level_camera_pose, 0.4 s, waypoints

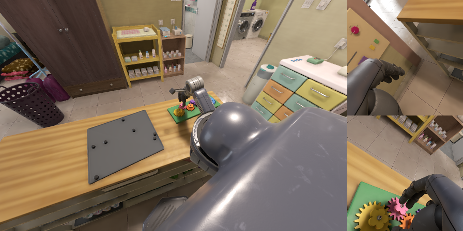R 58 510 575, 0 100 1, -23 -1 97, 38, tips 15 20 124, 23 73 125, 7 73 125, -10 40 66, -22 39 60. L -494 546 -198, 0 100 -1, 98 0 -18, 96, tips 15 12 123, 21 -106 124, 4 -106 125, -13 -107 122, -28 -104 102. Base. Head -50 48. Camera 1421, 0 74 67, 100 0 0
R514628394500600501477499597038t500500500i500500500m500500500r500500500l500500500 L376636201500600499598500482096t500500500i500500500m500500500r500500500l500500500 B500500500 E500500

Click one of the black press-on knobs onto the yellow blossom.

R481628376500600500461500592038t499499500l500500499 L376636201500600500598500482096
